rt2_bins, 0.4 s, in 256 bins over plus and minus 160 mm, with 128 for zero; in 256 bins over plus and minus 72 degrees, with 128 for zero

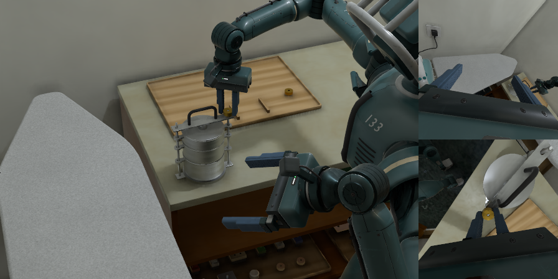R 423 -308 182, 0 0 -100, 97 -22 0, 25. L 362 312 450, 84 -37 -39, -27 -92 28, 110. Base. Camera 333 1161 1199, 8 -79 -60, -100 -8 -2

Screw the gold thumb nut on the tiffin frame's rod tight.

0 128 128 128 128 128 123 163 128 128 128 128 128 128 0 128 128 128
